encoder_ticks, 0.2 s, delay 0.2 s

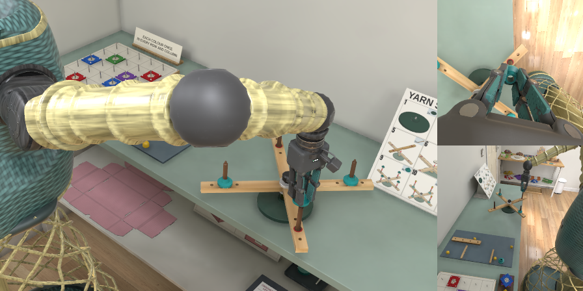R joints 166 61 -6 119 -72 -59 -58, 554 -526 199, 0 1 -100, -99 11 0, 20. Torso joints 687. Base. Camera -237 -1224 1109, 49 63 -60, 80 -59 2
3940,2742,1979,3399,1226,1374,1386,20,687,0,0,2048

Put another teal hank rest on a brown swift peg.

3923,2747,1979,3396,1213,1386,1389,1,687,0,0,2048
